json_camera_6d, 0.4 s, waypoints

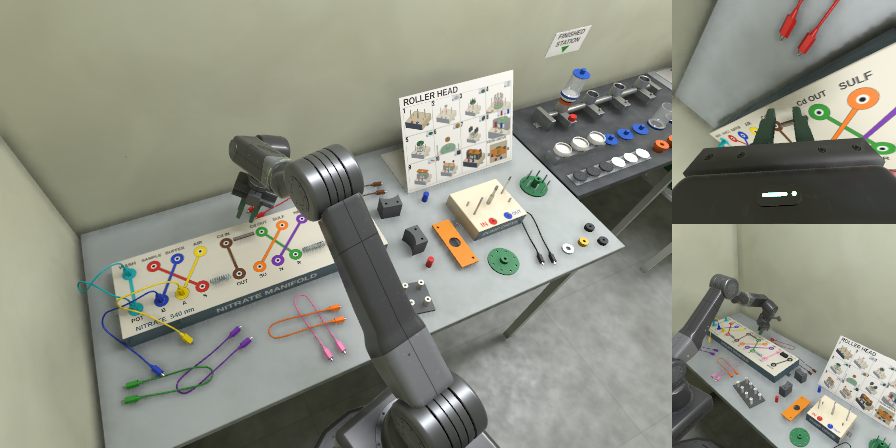R -245 -23 1144, -41 67 62, 91 34 24, 24. Base. Camera 1009, 5 -60 -80
{"arm": {"position": [-0.245, -0.023, 1.144], "rotation": [0.051, -0.664, 0.746, 0.911, 0.337, 0.237], "gripper": 0.024}, "base": [0.000, 0.000, 0.000]}

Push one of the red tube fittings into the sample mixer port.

{"arm": {"position": [-0.222, -0.055, 1.185], "rotation": [0.408, -0.420, 0.811, 0.832, 0.536, -0.141], "gripper": 0.024}, "base": [0.000, 0.000, 0.000]}
